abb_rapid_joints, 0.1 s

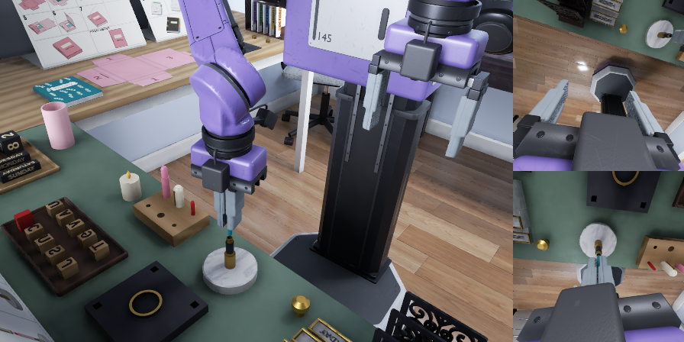R joints 107 -5 55 61 -32 -83 66, 556 45 121, 0 0 -100, 21 -98 0, 6. L joints 151 51 42 113 -26 -100 75, 442 243 291, 0 0 -100, 0 -100 0, 94. Torso joints 696. Base. Camera 925 370 528, -67 -50 -55, -61 79 3
T_ROB_R: MoveAbsJ [107.3,-4.6,55.4,61.1,-31.7,-82.6,65.7], vmax, fine, tool0;
T_ROB_R: g_MoveTo 5.6;
T_ROB_L: MoveAbsJ [151.2,50.6,42.2,112.7,-25.8,-99.5,74.8], vmax, fine, tool0;
T_ROB_L: g_MoveTo 94.0;
Set_torso [695.7];
Set_base [0.0,0.0,0.0];

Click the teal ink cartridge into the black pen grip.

T_ROB_R: MoveAbsJ [106.4,-4.9,54.8,60.9,-32.4,-81.5,65.3], vmax, fine, tool0;
T_ROB_R: g_MoveTo 0.0;
Set_base [-0.1,0.0,0.0];
